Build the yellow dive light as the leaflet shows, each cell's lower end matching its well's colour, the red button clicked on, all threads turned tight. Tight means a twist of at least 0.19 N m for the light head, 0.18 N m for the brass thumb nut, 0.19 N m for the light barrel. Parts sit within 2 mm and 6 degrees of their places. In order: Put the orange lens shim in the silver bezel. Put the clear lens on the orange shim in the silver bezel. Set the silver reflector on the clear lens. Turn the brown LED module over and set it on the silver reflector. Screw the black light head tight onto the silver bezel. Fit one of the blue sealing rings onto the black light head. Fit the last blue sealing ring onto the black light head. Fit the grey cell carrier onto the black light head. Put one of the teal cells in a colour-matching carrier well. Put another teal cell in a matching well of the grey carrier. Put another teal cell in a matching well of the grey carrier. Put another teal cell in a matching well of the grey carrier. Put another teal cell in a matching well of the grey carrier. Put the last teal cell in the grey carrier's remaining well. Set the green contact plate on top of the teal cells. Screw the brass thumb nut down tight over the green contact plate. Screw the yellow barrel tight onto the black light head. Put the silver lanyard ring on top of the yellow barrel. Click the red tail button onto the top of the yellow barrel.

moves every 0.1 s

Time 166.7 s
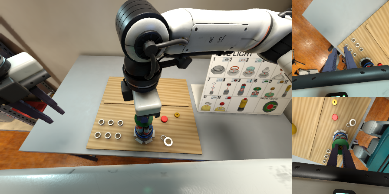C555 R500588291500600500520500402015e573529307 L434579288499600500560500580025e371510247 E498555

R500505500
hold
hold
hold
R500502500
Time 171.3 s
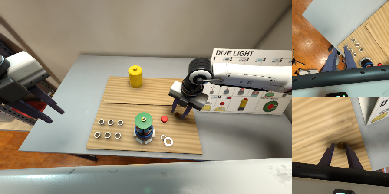C555 R541625313500600500583500444042e611549289 L434579288499600500560500580025e371510247 E498555

R500510500
R500507500
hold
R500501500
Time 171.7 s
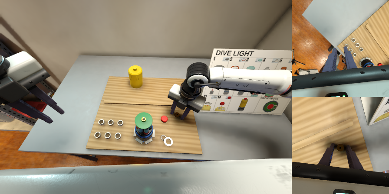C555 R541628313500600500583500444042e611550289 L434579288499600500560500580025e371510247 E498555

R500500500500500500470
hold
hold
hold
hold
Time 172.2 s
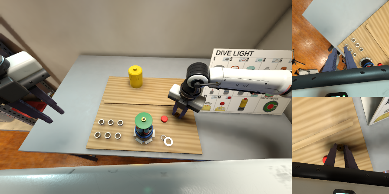C555 R541628313500600500583500444024e611550289 L434579288499600500560500580025e371510247 E498555

hold
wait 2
R500491500
R500481500
R500470500
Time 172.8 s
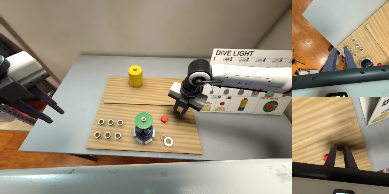C555 R541624313500600500583500444023e611549289 L434579288499600500560500580025e371510247 E498555

R499461499
R496457498500498500500
R491459495500495500500
R484464491499491500500
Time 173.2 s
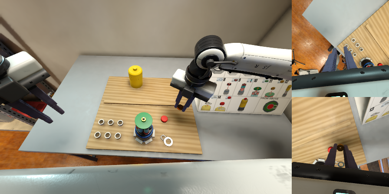C555 R539606312500600501585501447023e611541291 L434579288499600500560500580025e371510247 E498555

R477470487499487500500
R472475485500485500500
R468478483500483500500
R467480482499482500500
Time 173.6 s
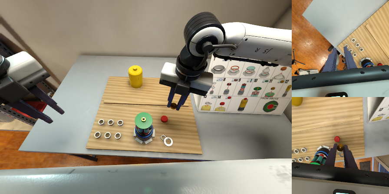C555 R527594305500600500595500468023e601536298 L434579288499600500560500580025e371510247 E498555

R467479482500482500500
R467479482500482500500e468483514
R467480482500482500500e465483512
R468482483499483500500
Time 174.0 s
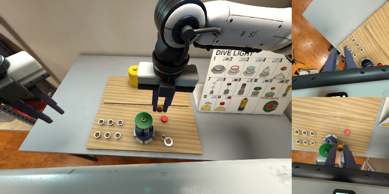C555 R512585297501600500600499496023e585529305 L434579288499600500560500580025e371510247 E498555

R470485484499483501500
R476494487500483501500
R483503491500485501500
R490509495500489500500
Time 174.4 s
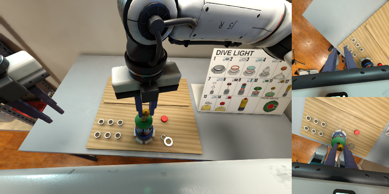C555 R501582292500600500598500521023e574527307 L434578288499600500560500580025e371510247 E498555

R496510498500492500500
R499507499
hold
hold
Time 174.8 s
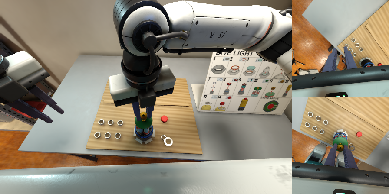C555 R500585291500600500596500528023e572529308 L434578288499600500560500580025e371510247 E498555

hold
R500501500
R500503500
R500506500
R500507500
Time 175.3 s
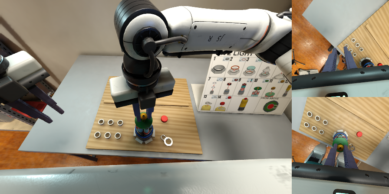C555 R500587291500600500596500528023e572530308 L434578288499600500560500580025e371510247 E498555

R500506500
R500505500
hold
R500501500
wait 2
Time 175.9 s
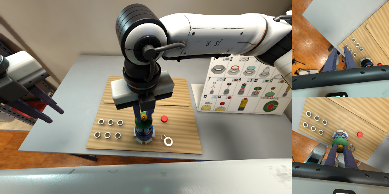C555 R500589291500600500596500528023e573531308 L434578288499600500560500580025e371510247 E498555

R500500500500521501500
R500500500500543501500
R500500500500550500500
R500500500500550500500
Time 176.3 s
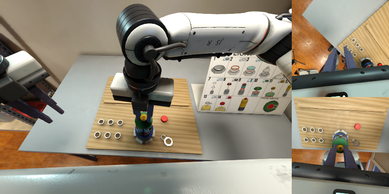C555 R500589291500600500597500477023e573530308 L434578288499600500560500580025e371510247 E498555

R500500500500550501500
R500500500500550501500
R500500500500550500500
R500500500500550501500
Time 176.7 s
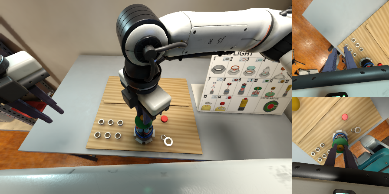C555 R500589291500600500553500415023e573528307 L434578288499600500560500580025e371510247 E498555

R500500500500550501500
R500500500500550500500
R500500500500550500500
R500500500500551501500
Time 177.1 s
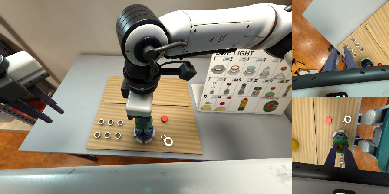C555 R500589291500600500479500402023e573526307 L434578288499600500560500580025e371510247 E498555

R500500500500551501500e502492499
R500500500500550500500
R500500500500550500500
R500500500500550500500
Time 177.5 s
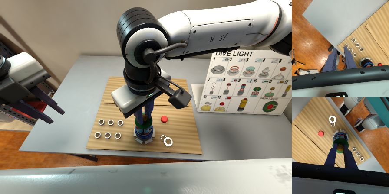C555 R500589291500600500417500445023e574524307 L433579288499600500560500580025e371510247 E498555

R500500500500550500500
R500500500500550500500e500490498
R500500500499551500500
R500500500499551500500
